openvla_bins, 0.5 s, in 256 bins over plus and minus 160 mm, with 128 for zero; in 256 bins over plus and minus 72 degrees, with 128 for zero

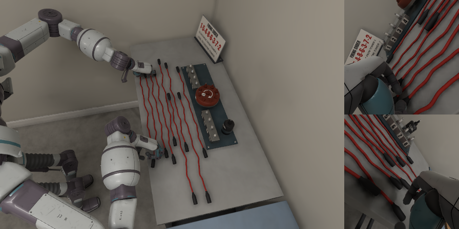R -110 222 1042, 3 83 56, 100 -5 3, 27, tips 24 25 134, 25 90 136, 9 55 93. L -172 -251 1343, -7 14 99, -98 17 -10, 5, tips 24 -40 133, 26 -76 135, 9 -54 93. Base. Camera 1835, 0 -53 -85

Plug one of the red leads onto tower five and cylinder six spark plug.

138 125 135 128 134 138 29 128 131 128 128 123 128 128 128 128 128 128 128 128 128 128 12 128 128 128 128 128 128 128 128 128 128 128 128
